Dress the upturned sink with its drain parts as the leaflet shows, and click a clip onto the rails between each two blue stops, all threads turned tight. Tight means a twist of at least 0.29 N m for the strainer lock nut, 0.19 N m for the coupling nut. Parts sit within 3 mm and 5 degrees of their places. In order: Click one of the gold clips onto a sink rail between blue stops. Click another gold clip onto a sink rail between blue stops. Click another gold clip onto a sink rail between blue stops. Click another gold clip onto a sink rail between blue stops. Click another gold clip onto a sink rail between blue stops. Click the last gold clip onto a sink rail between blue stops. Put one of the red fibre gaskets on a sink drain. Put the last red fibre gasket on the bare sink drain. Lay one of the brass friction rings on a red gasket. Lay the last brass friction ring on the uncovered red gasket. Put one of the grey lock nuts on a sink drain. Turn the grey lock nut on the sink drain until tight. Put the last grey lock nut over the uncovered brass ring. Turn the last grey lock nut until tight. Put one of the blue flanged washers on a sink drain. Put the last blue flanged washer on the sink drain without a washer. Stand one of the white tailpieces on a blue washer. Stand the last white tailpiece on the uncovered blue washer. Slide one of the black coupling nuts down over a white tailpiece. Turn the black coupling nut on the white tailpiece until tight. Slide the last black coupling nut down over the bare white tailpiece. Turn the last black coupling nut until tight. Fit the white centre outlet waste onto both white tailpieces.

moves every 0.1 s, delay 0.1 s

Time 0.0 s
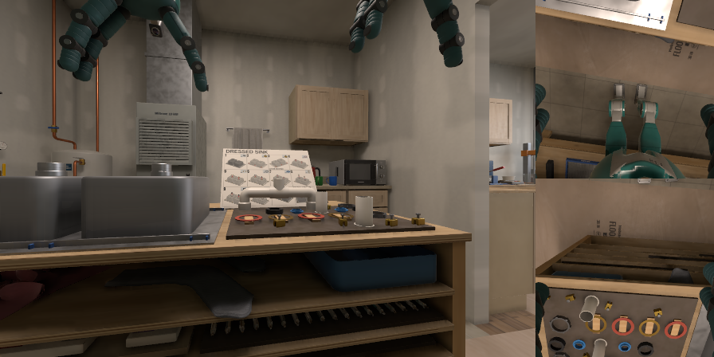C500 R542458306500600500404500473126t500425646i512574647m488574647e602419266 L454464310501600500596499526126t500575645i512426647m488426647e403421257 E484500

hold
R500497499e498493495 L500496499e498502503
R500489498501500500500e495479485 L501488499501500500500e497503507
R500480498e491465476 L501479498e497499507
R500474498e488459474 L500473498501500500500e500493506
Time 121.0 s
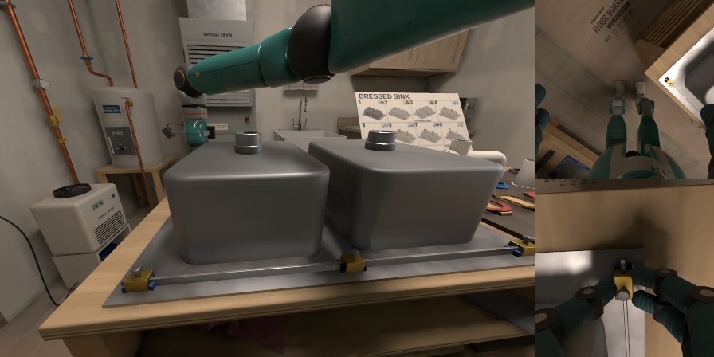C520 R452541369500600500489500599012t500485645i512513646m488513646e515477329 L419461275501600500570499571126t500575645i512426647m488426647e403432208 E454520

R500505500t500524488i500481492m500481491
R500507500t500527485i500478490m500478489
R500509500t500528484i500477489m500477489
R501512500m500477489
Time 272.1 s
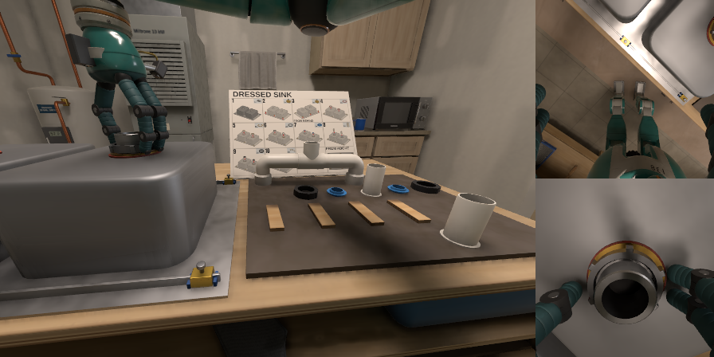C520 R441511326500600500596500472072t500455645i512544646m488544647e515460329 L419460275501600500570499571126t500575645i512426647m488426647e403431208 E454520

R500500500500446500500
R500500500500446501500
R500500500501445501500
R500500500501445500500
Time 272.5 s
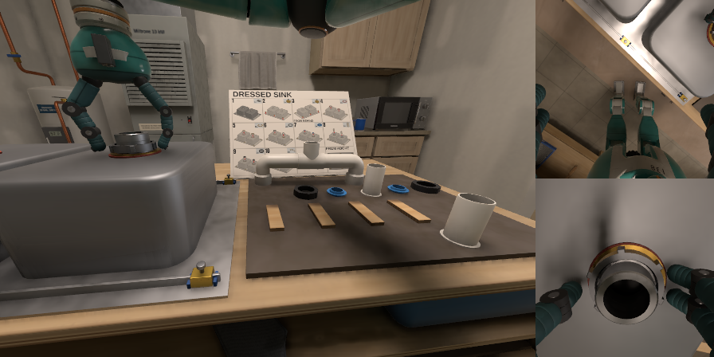C520 R441511326500600500586500551072t500455645i512544646m488544647e515461329 L419460275501600500570499571126t500575645i512426647m488426647e403431208 E454520

R500500500501446500500
R500500500500446500500
R500500500500446500500
R500500500500446501500
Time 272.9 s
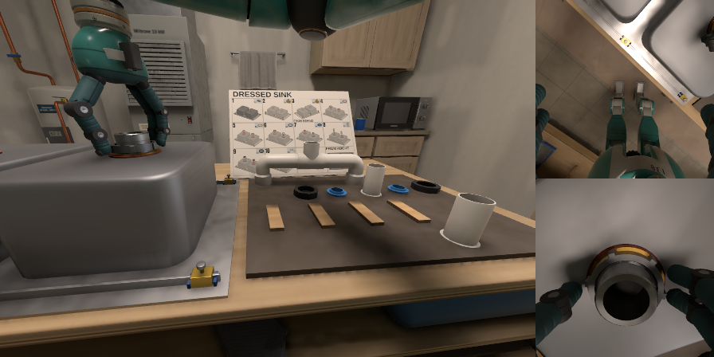C520 R441511326500600500520500598072t500455645i512544646m488544647e514462329 L419460275501600500570499571126t500575645i512426647m488426647e403431208 E454520

R500500500501446501500
R500500500501446501500t500505500i500495500m500495500
R500500500500446500500
R500500500500454500500t500505500i500495500
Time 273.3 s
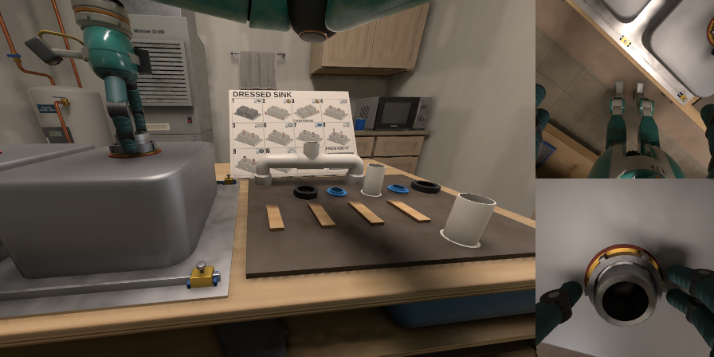C520 R441511326499600500442500582071t500455645i512543646m488544647e515463330 L419460275501600500570499571126t500575645i512426647m488426647e403431208 E454520

R500500500500475500500t500505500i500495500m500495500
Rt500505500i500495500m500495500
R500500500500499500500t500505500i500495500m500495500
Rt500499500i500501500m500495500
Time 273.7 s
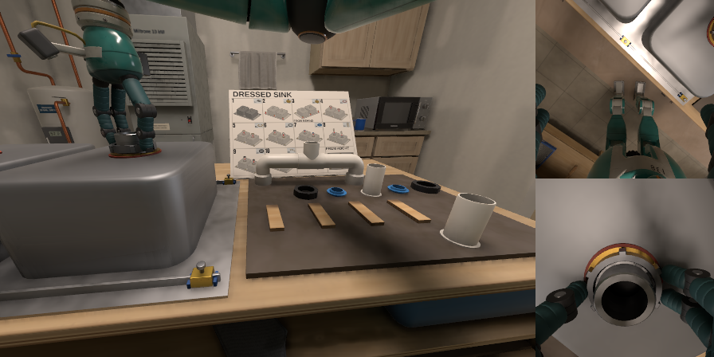C520 R441511326500600500413500550060t500461645i512538646m488538647e514463329 L419460275501600500570499571126t500575645i512426647m488426647e403431208 E454520

Rt500502500i500498500m500498500
R500500500500509500500t500507499i500495499m500496499
R500501500500530500500t500512499i500491499m500493499e501496499
R500501500500547500500t500512498i500491499m500492498
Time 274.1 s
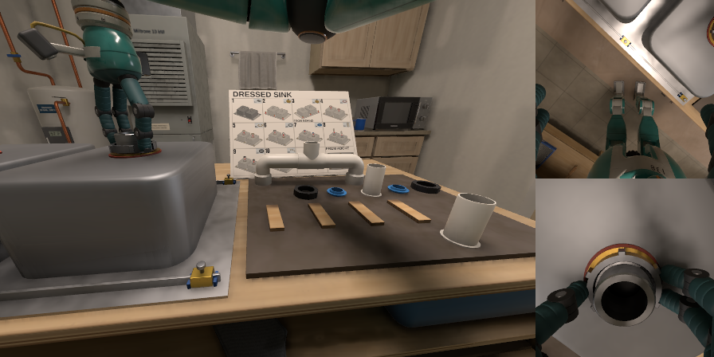C520 R441511326500600500420500560058t500462645i512537646m488536647e514463329 L419460275501600500570499571126t500575645i512426647m488426647e403431208 E454520

R500500500500553499500t500512498i500491499m500491499
R500501500499554499500
R500500500499555500500i500490499
R500500500500555500500m500490499
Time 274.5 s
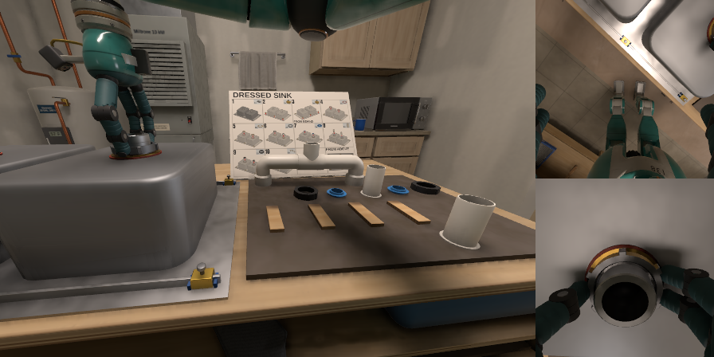C520 R441511326500600500487500599057t500463645i512537646m488536647e514462329 L419461275501600500570499571126t500575645i512426647m488426647e403432208 E454520

R500500499500554500500
R500500499499554500500
R500500499499554500500
R500500499499555500500
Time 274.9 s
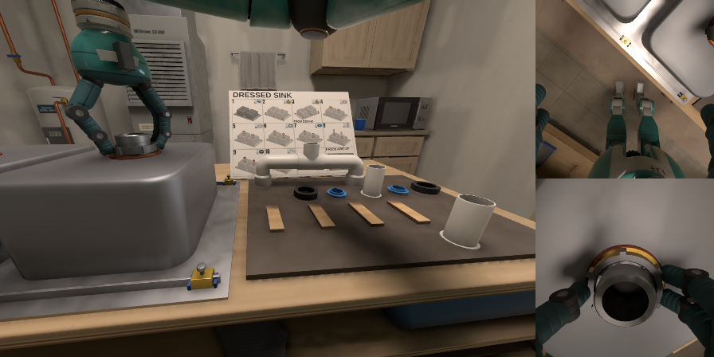C520 R441511326500600501564500577057t500463645i512537646m488536647e515462329 L419461275501600500570499571126t500575645i512426647m488426647e403432208 E454520

R500500499499555500500
R500500499499554500500
R500500498499554500500
R499500498499554500500
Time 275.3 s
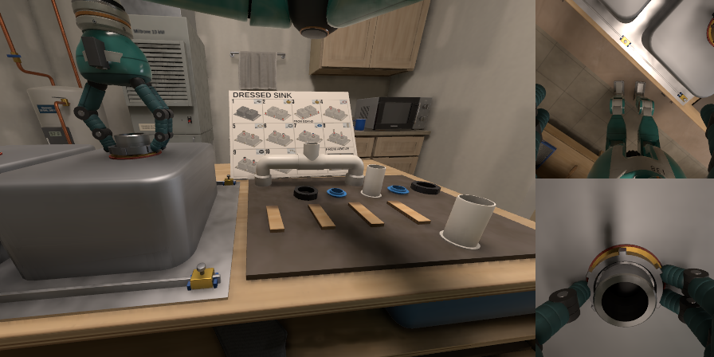C520 R441511327500600501600500505057t500463645i512537646m488536647e515461329 L419461275501600500570499571126t500575645i512426647m488426647e403432208 E454520

R499500498499554500500
R499500498499554500500
R499500498499555500500
R499500499499555500500e501495500
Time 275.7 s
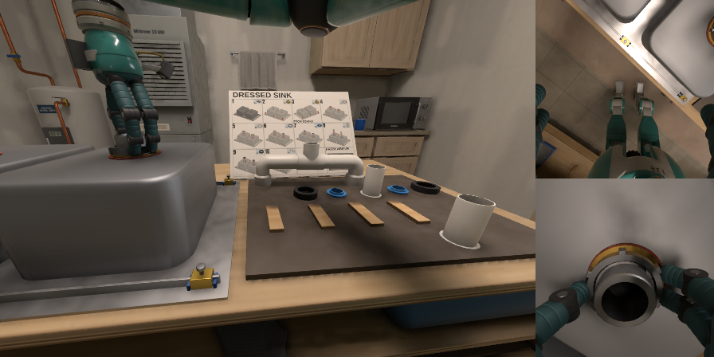C520 R441511326501600500572500431056t500463645i512536646m488536647e515461329 L419461275501600500570499571126t500575645i512426647m488426647e403432208 E454520

R499500499499554500500
R499500499500554500500
R498500499500554500500
R498500499499554500500
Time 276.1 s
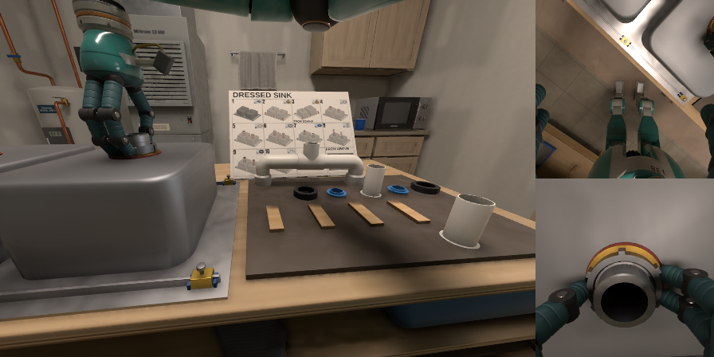C520 R441511326500600500498500400056t500462645i512536646m488536647e515459329 L419461275501600500570499571126t500575645i512426647m488426647e403432208 E454520

R498500499499555500500
R499500500499555500500t500508499i500495499m500495499
R499500500500554500500t500502500i500499500m500499500
R499500500500546500500t500499500i500502500m500502500
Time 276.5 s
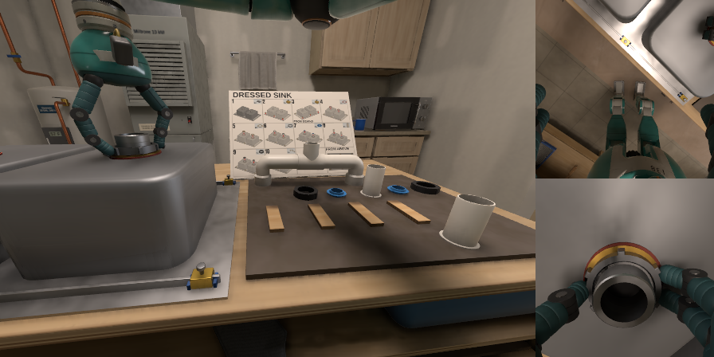C520 R441511326500600500425500434057t500462645i512536646m488536647e515459329 L419461275501600500570499571126t500575645i512426647m488426647e403432208 E454520

R499500500500525500500t500498500i500503500m500503500
Rt500497500i500504500m500504500
Rt500495500i500506500m500507500
Rt500494500
